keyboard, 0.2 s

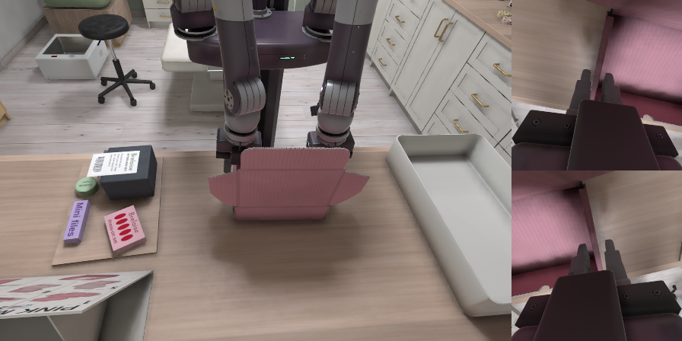R -28 538 454, -10 99 -2, -99 -10 -5, 26. L 196 539 466, 10 100 -1, -99 10 -4, 20. Base. Camera 1446, 3 76 65, 100 -5 0

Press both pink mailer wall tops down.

R> d4 r3 j1 x6 L> a4 r4 l1
